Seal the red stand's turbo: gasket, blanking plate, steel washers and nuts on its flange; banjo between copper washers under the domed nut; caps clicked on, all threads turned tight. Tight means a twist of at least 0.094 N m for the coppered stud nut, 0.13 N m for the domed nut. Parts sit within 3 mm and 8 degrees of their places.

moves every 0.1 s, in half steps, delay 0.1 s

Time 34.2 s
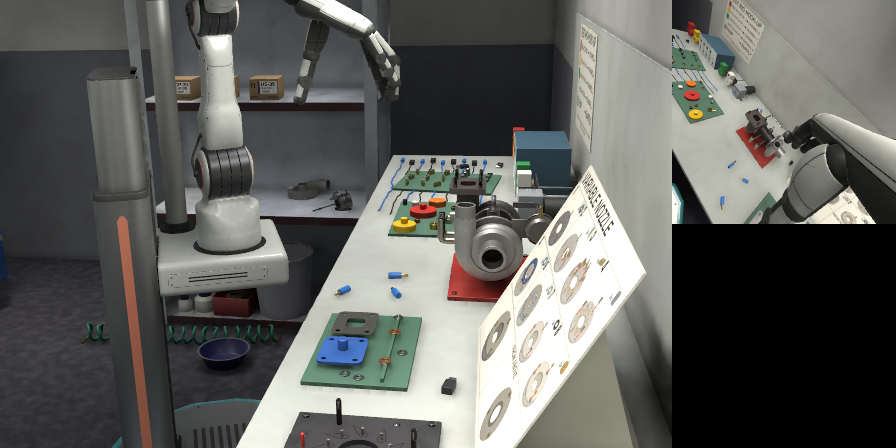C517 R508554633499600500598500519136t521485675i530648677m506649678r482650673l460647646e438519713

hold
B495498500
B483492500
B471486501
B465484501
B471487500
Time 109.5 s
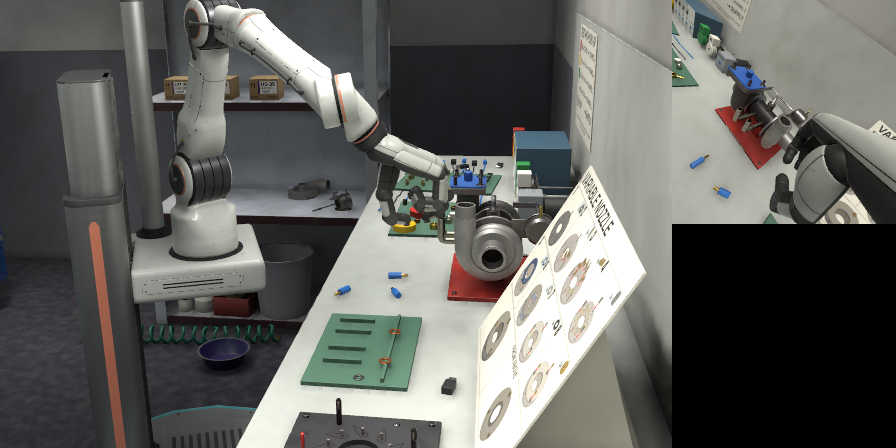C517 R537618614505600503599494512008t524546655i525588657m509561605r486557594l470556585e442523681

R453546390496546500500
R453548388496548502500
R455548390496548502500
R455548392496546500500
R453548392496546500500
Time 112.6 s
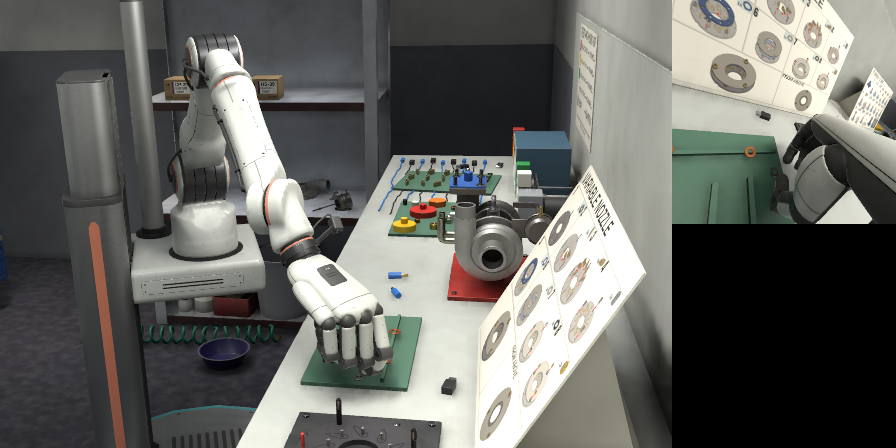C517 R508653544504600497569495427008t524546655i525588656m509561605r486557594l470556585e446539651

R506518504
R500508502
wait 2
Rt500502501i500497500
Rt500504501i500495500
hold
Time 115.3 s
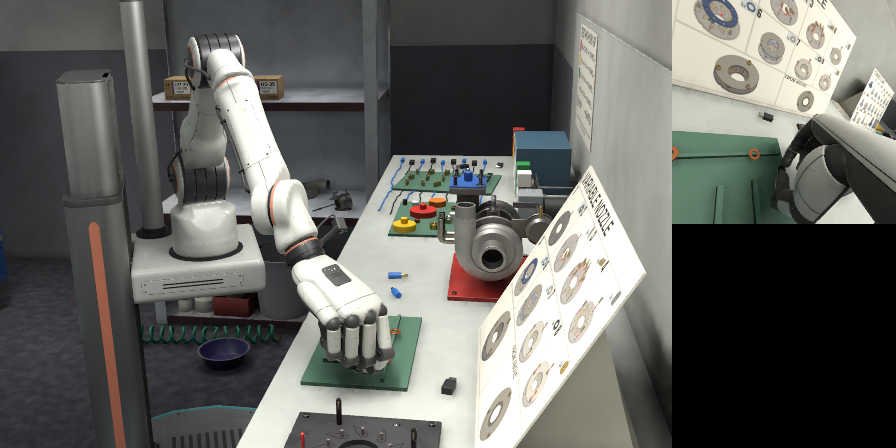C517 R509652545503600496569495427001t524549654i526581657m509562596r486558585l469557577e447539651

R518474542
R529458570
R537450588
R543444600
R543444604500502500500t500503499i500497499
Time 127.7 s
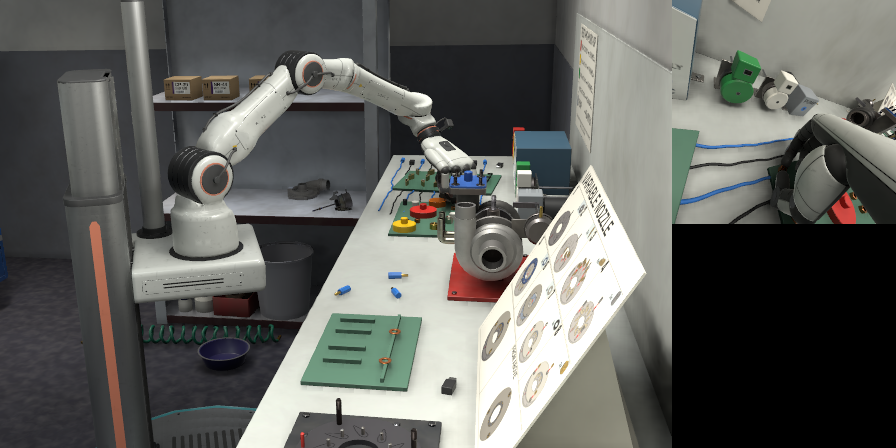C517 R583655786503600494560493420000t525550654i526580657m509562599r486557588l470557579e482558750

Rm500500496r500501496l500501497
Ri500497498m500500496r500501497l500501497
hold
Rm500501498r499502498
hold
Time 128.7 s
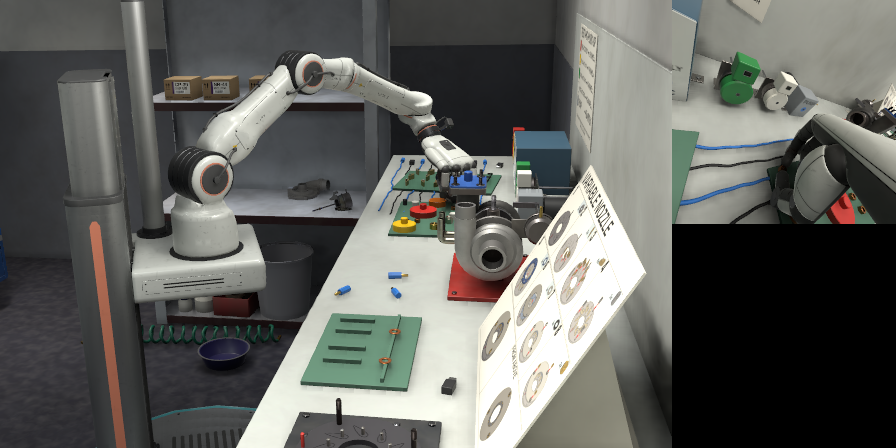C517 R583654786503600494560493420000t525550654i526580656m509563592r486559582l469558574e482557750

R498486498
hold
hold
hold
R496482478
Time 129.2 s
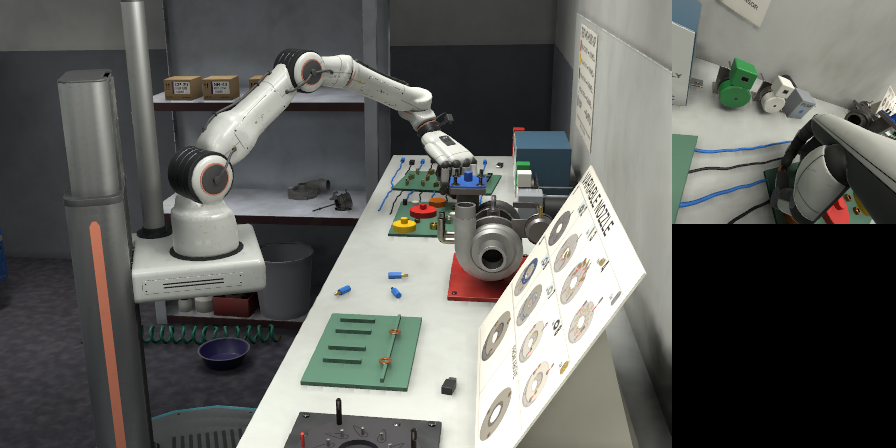C517 R583652786503600494560493420000t525550654i526580656m509563592r486559582l469558574e481557750

R492464454
R489444426
R485432406
R483424394
R483424392500498500500
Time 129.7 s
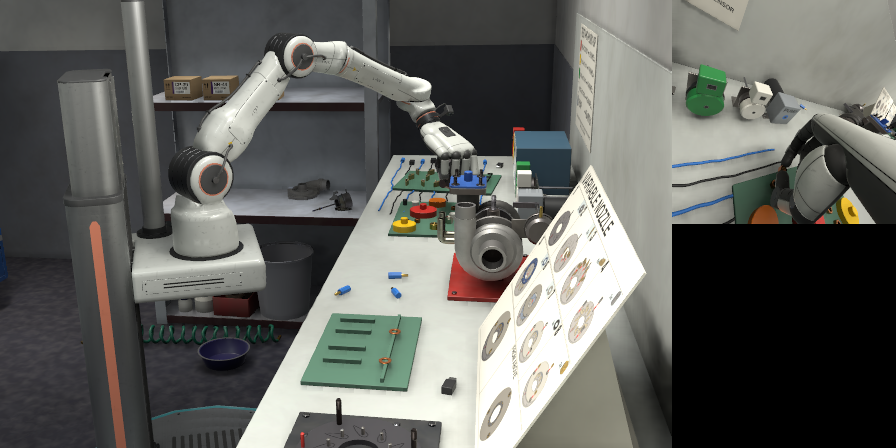C517 R581641772503600494560493421000t525550654i526580656m509563592r486559582l469558574e476544740

R483424390498486500500
R483426390498472502500
R481428388500464502500
R481430388500460500500
R481434388498456500500
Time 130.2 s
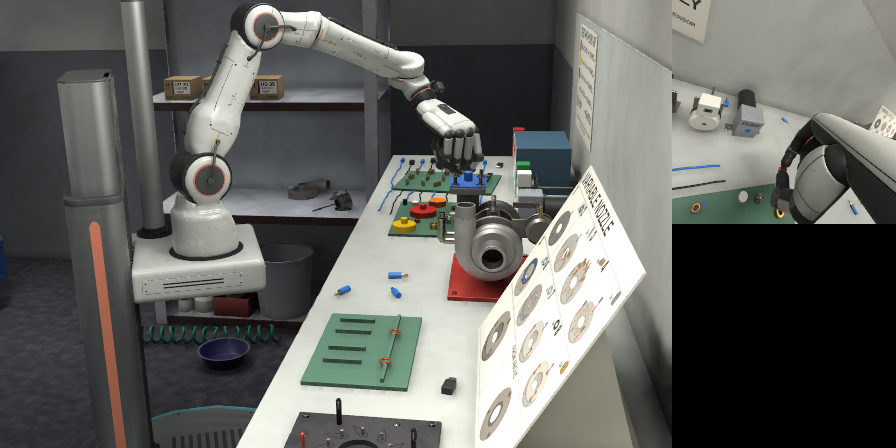C517 R576620739504600496577495436000t525550654i526580656m509563592r486559582l469558574e453524715

R481438388498454500500
R483446394500456498500
R485454406500460498500
R487466420500466500500
R487472428500470500500
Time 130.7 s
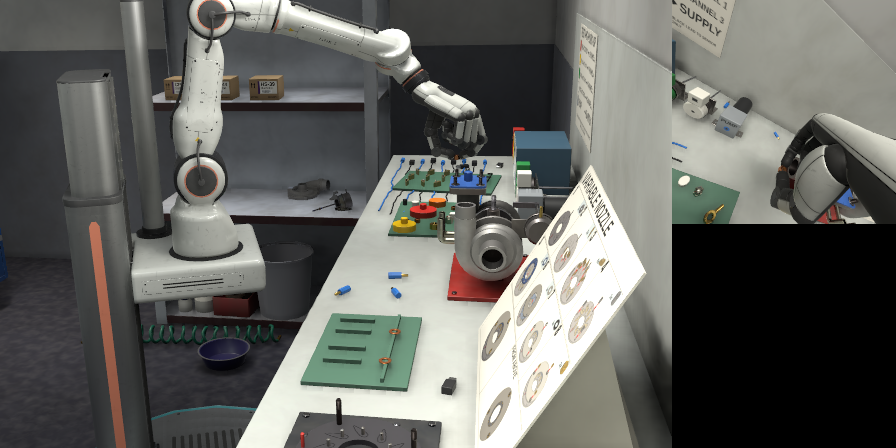C517 R572606712505600498596494472000t525550654i526580656m509563592r486559582l469558574e434519704

R489476430500472500500
R489480434500474500500
R489484434500474500500
R489488434500476500500
R487492428500476500500
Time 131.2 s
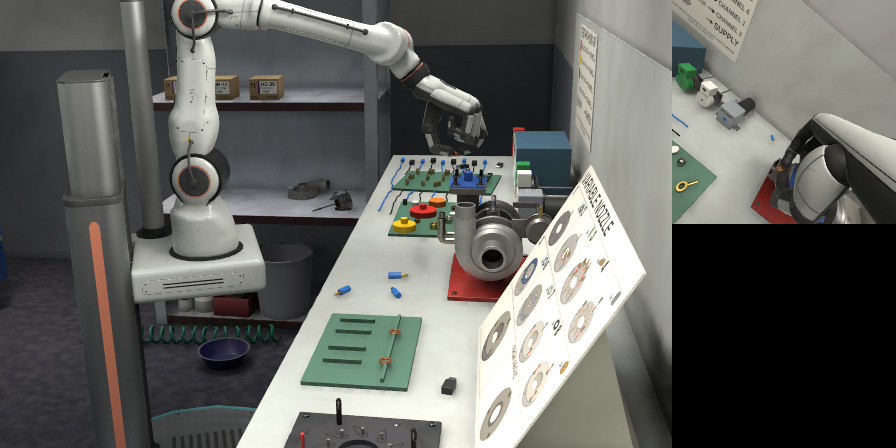C517 R569601696505600500600495495000t525550654i526580656m509563592r486559582l469558574e431519703

R487496424500474500500
R487504416500474500500
R485510412500474500500
R487514426500480500500
R492512448498488500500
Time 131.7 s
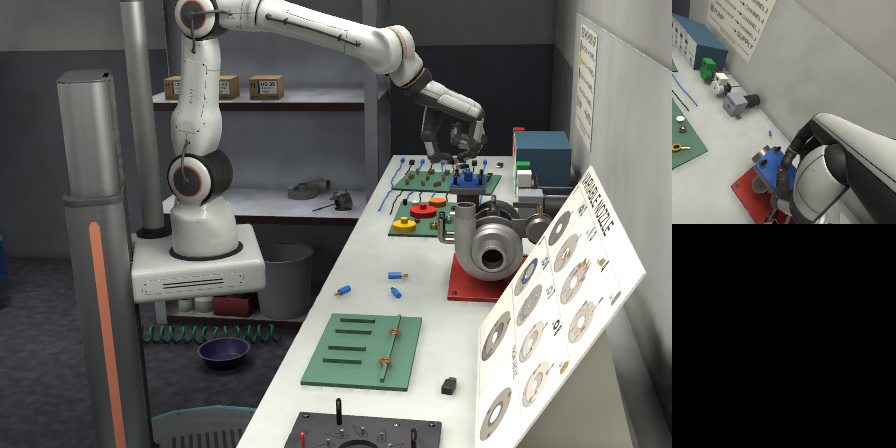C517 R566601675505600502598495518000t525550654i526580656m509563592r486559582l469558574e436519699

R494510472498494500500
R496504488
R498500496500498502500
hold
hold
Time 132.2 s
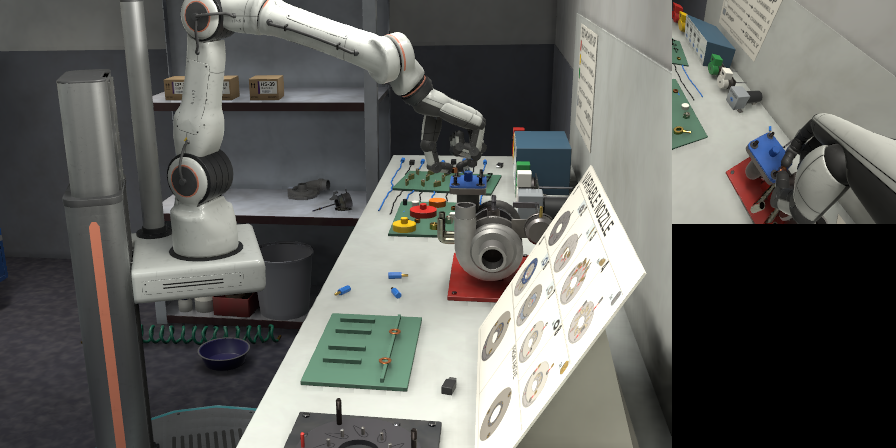C517 R564603667505600502597495525000t525550654i526580656m509563592r486559582l469558574e439520697

hold
hold
hold
R498500504
hold
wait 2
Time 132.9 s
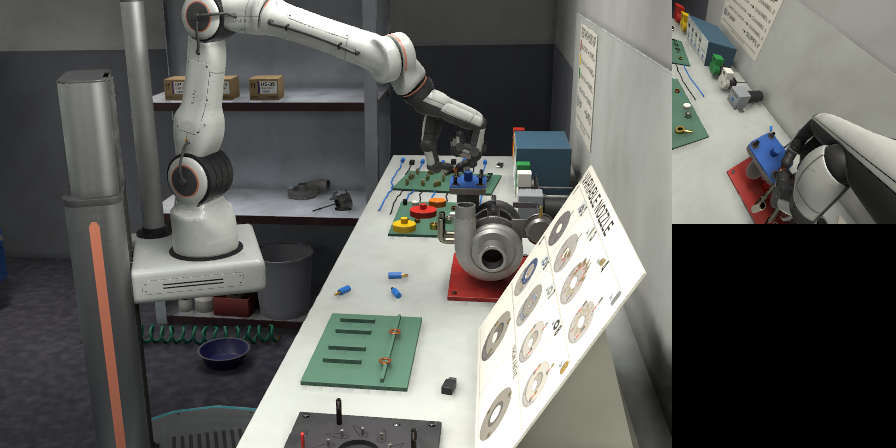C517 R564604667505600502597495525000t525550654i526580656m509563592r486559582l469558574e439520697

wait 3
R498504500t499504499
R500508500500500498500
R500508500
R500506498
R500506498
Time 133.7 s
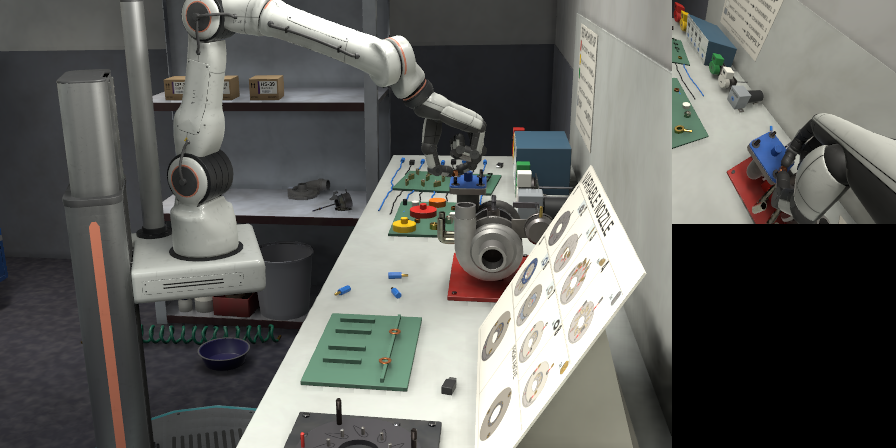C517 R565605667505600502597494525000t523550655i526580656m509563592r486559582l469558574e439520697

R502506498
R500506500
R498508502
R498508502
R498508500
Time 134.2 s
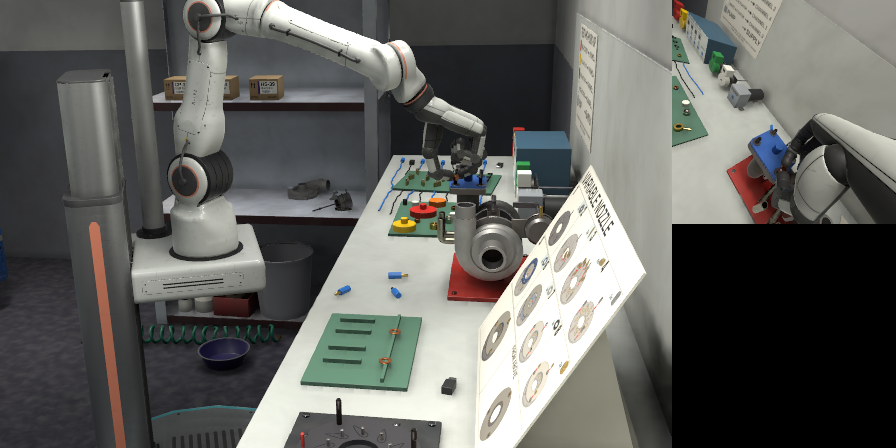C517 R565608667505600502597494525000t523550655i526580656m509563592r486559582l469558574e440520696

hold
hold
hold
R498500500500514500500t501505497i501494498r500501500
R498500500500528500500t501508496i501492496r500501499
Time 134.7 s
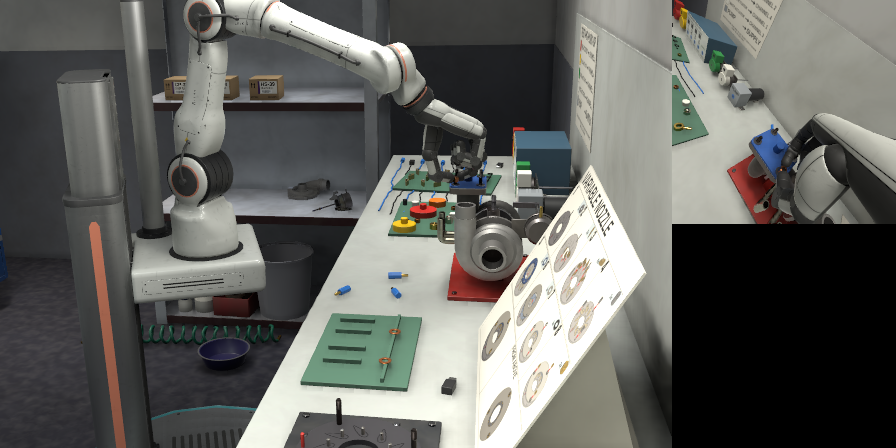C517 R565608667505600502597494524000t524550655i526580656m509563592r486559582l469558574e440520696

R496498500498538500500m500500499l500501499
R496498500498542500500t501509496i501491496m500501498r500501498l500501498
R496498500498542500500t501508497
R496498500500540500500i502491496
R496498502500538500500
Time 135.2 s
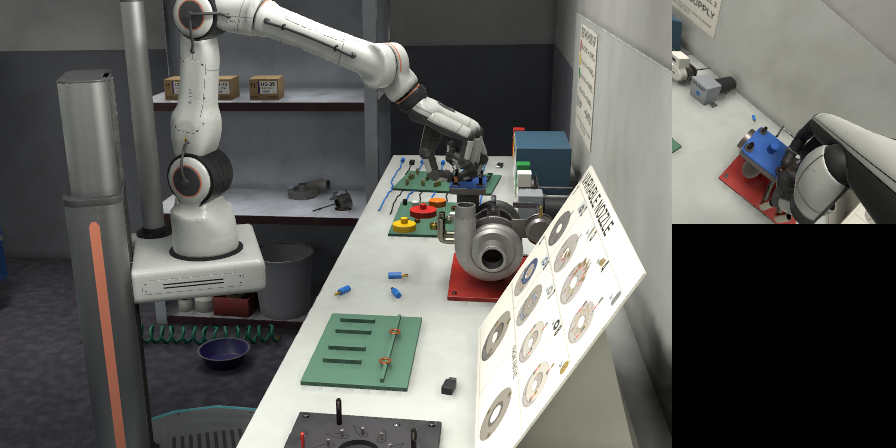C517 R564608667505600500599495488000t524551654i526580656m509564590r486561580l469559573e434519700

R498500502498536500500
R498500502498536500500
R496500502498538500500
R496500502498542500500
R496500502498546502500
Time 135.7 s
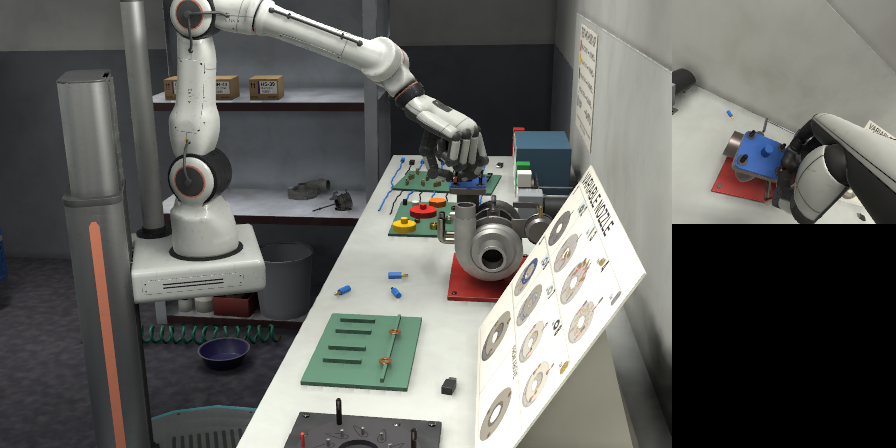C517 R564608667505600498589494454000t523551654i526580657m509564590r486561580l469559572e432519702

R496500502498556502500
R496500502498564500500
R496500502498572500500
R496500502500582502500
R498500504500578502500
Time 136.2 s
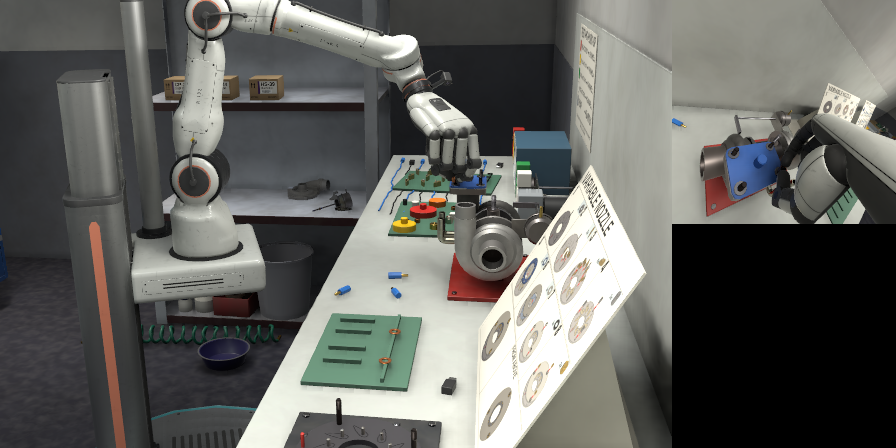C517 R563608667503600495541494409000t523551654i527580657m509564590r486561580l469559572e443521703

R498500504498566504500
R498500504498544504500
R498502502500520504500
hold
Rt503508497m500500499
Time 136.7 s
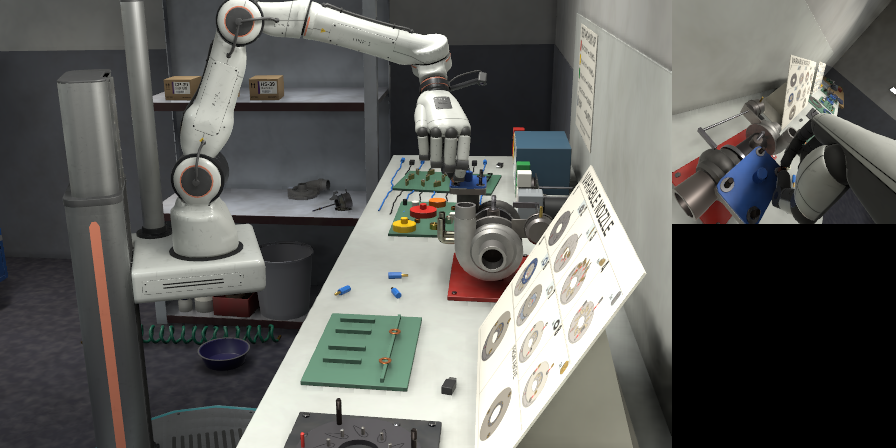C517 R563608667500600493508493401000t523551654i527579657m509564590r486561580l469559572e454523704

Ri501492496
Rt501504498i500496498
Rt499500500i501500500m500500501
Rt499499500i500501500
Rt500498500i500501500
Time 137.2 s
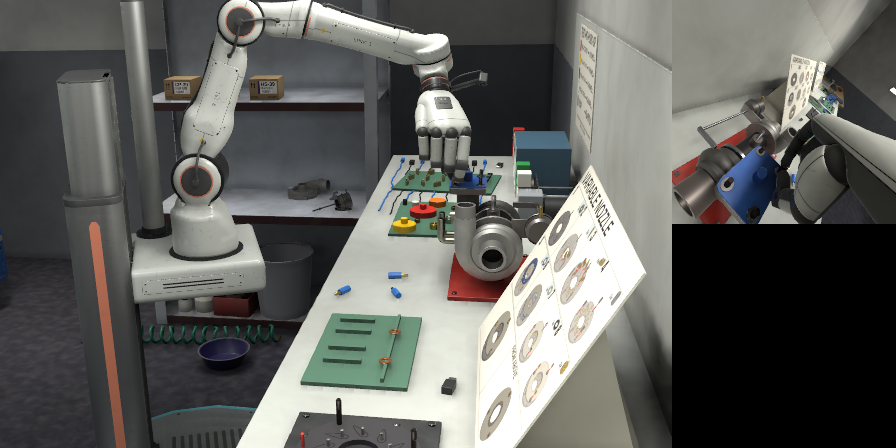C517 R563608667500600493508493401001t523551654i527581657m509564589r486561580l469559572e455524704

Rt500498500i500502500
Rt500496500i500503500
Rt500496500i499506499m500498506r500498505l500500503
Rt501498500i499504499m500498510l500499505
Ri499502500m500498511r500496507l502495506
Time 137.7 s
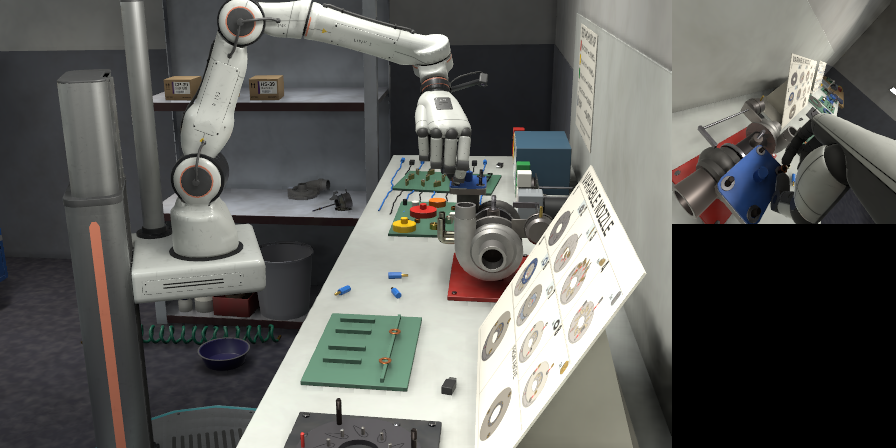C517 R563608668499600493508493401008t523546654i525587656m509562596r486559584l469559575e455524704

Rm500500508r500498508l501497507
R498488500m500500503l500500504
R498472502500498500500m500500503r500501505l500501504
R500458518500484500500
R504454542500466500500r500500502
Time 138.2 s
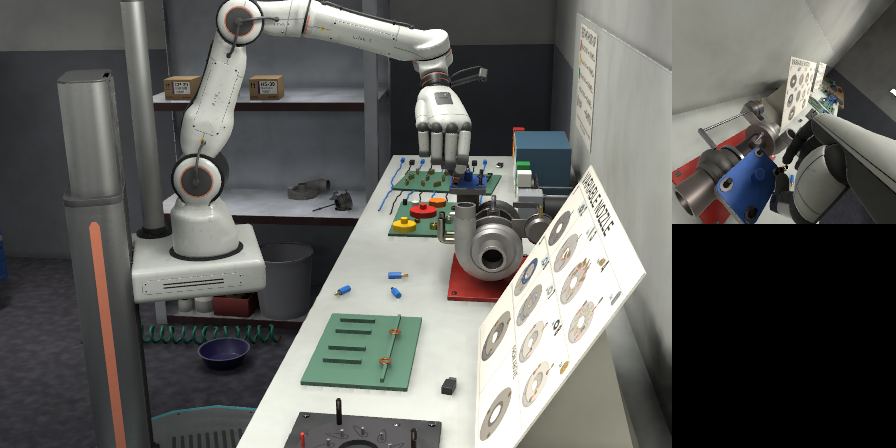C517 R563605668499600493510493401007t524546654i525587657m509561604r486557593l469556583e454523704

R507466564500452500500l501499501
R509488578500442500500
R511506580502438498500
R511516576502438498500
R509520572502438498500
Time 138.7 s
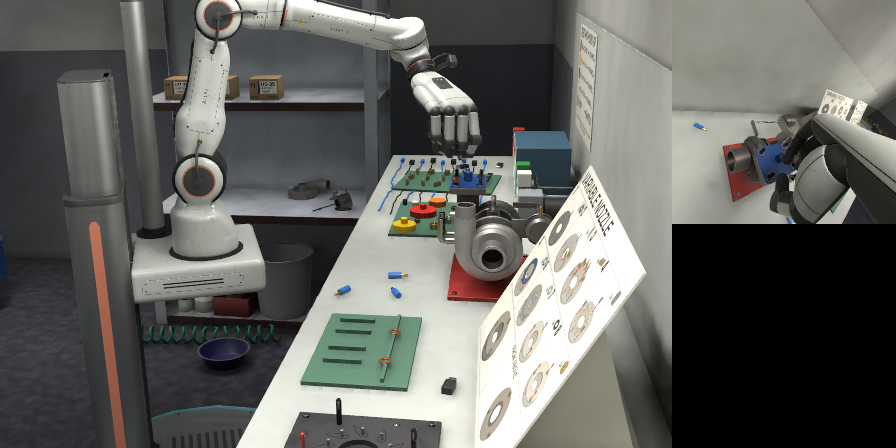C517 R567601687502600494556494418007t524546654i525587657m509561605r486557594l470555584e442520705

R507522566502438498500
R509522562504438498500
R509524562504438498500
R508524560504438498500
R506526556504440500500
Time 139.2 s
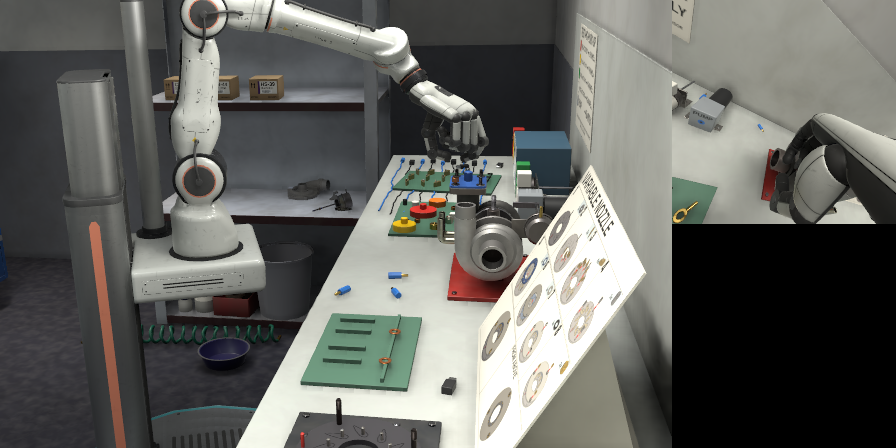C517 R569607705504600496592495462007t524546654i525587657m509561605r486557594l470555584e435519704

R506524550504444500500
R508522546504450498500
R508518540504456498500
R506520538504458498500
R506520538504460498500
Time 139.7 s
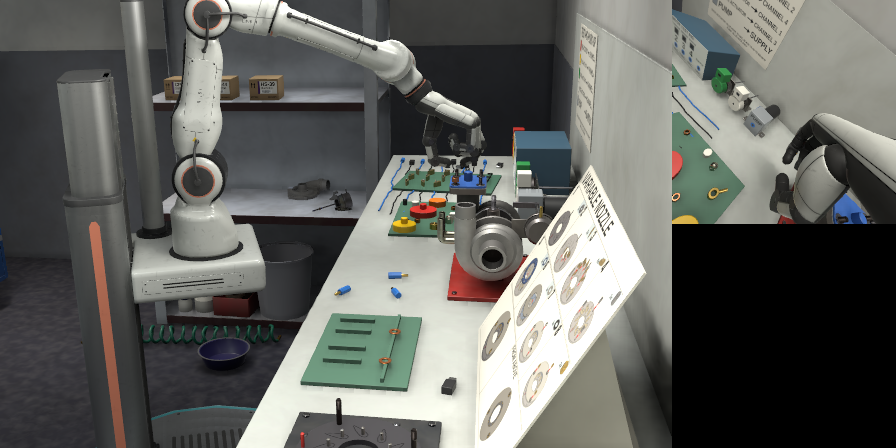C517 R572613718505600499599495509007t524546654i525587657m509561605r486557594l470555584e437520704

R506520540504460500500
R506522542504456500500
R506526546504452500500
R508532554504450500500
R511538564504444500500
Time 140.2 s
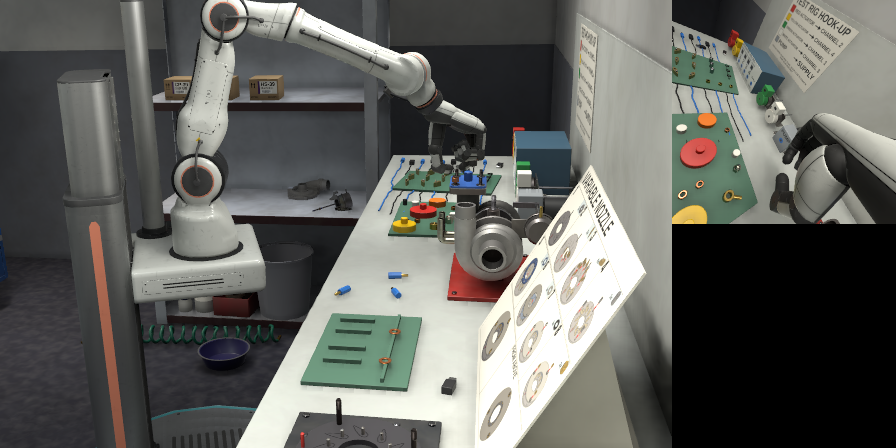C517 R574620730505600501587495549007t524546654i525587657m509561605r486557594l470555584e446521704

R513544574504440500500
R515548582504438500500
R515558592502452500500
R515566600502476500500
R515570602504492500500
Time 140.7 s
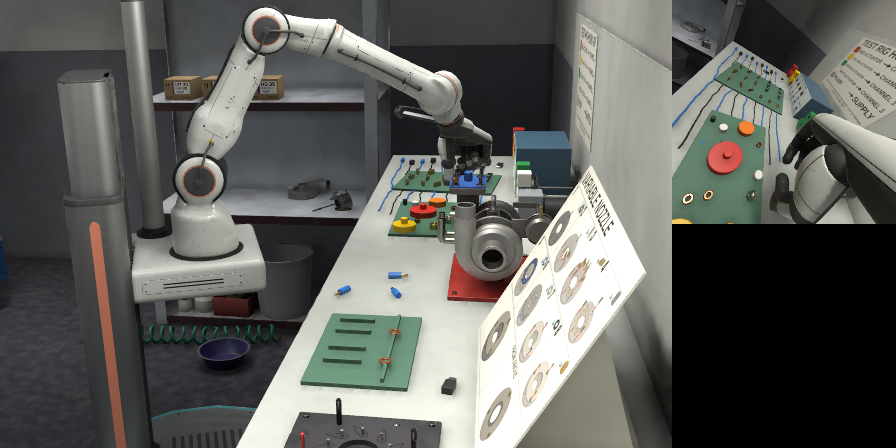C517 R578633752503600503554496584007t524546654i525587657m509561605r486557594l470555584e466529707

R513572598
R511564576
R506548550
R502528524
R500514508
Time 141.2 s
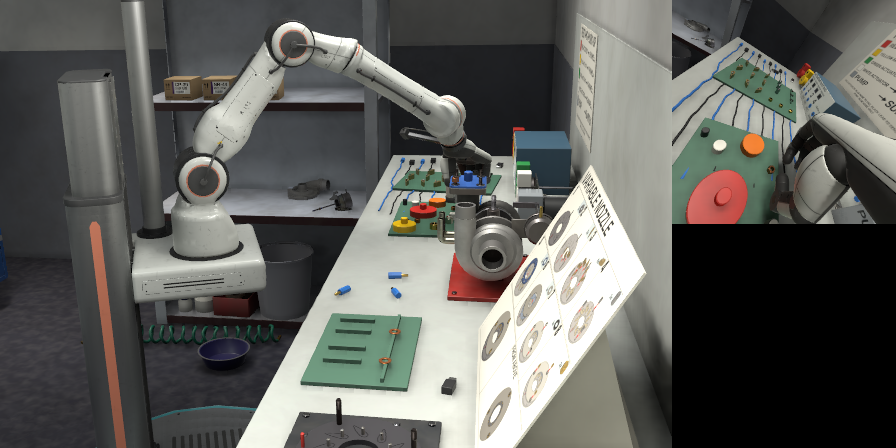C517 R581650773502600504552495585007t524546654i525587657m509561605r486557594l470555584e479538717

R498504502
R498500500
hold
hold
hold
hold
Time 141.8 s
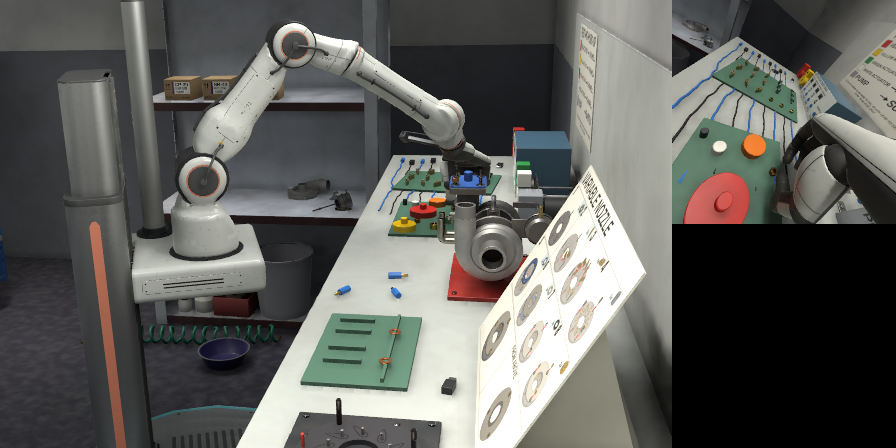C517 R581650773503600505552494585007t524546654i525587657m509561605r486557594l470555584e479538717

hold
R498498496
hold
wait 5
R492512504500502500500
R486524508
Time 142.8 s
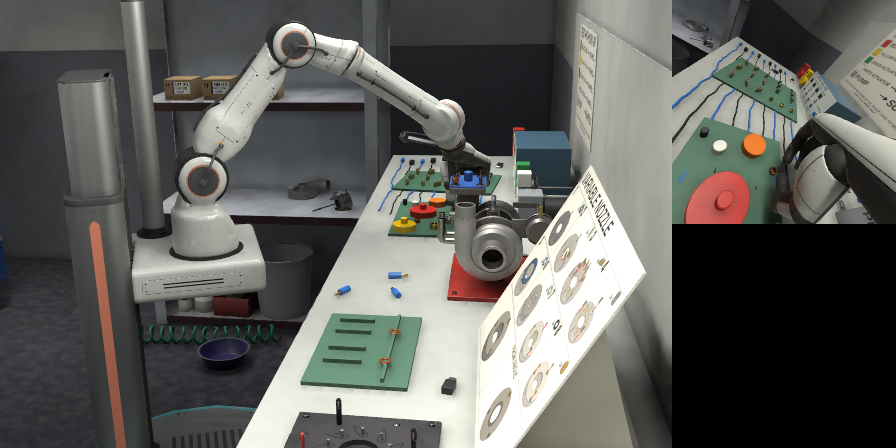C517 R581650773503600505552494585007t524546654i525587657m509561605r486557594l470555584e479538717

R488526508500502500500
R496516502
R498508500500500500500
hold
Rt500500501
